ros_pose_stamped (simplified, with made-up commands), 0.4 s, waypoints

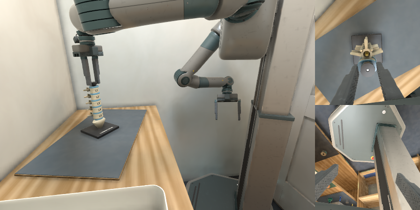R 45 -220 767, -10 52 -85, -99 0 12, 128. L 679 277 1067, 0 -1 -100, -10 -99 1, 40. Base. Camera 111 863 1192, 36 -88 -31, -93 -37 -2
right_pose: {position: {x: 0.0447, y: -0.2202, z: 0.7666}, orientation: {x: -0.668, y: 0.692, z: 0.229, w: 0.150}}
right_gripper: {position: 0.1280}
left_pose: {position: {x: 0.6792, y: 0.2769, z: 1.0666}, orientation: {x: 0.999, y: -0.050, z: 0.000, w: 0.003}}
left_gripper: {position: 0.0400}
base: {forward: 0.0000, left: 0.0000, turn_left: 0.000}

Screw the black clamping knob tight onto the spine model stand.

right_pose: {position: {x: 0.0450, y: -0.2203, z: 0.7665}, orientation: {x: -0.665, y: 0.695, z: 0.228, w: 0.151}}
left_pose: {position: {x: 0.6792, y: 0.2769, z: 1.0667}, orientation: {x: 0.900, y: 0.437, z: -0.002, w: -0.001}}
base: {forward: 0.0000, left: -0.0001, turn_left: 0.001}
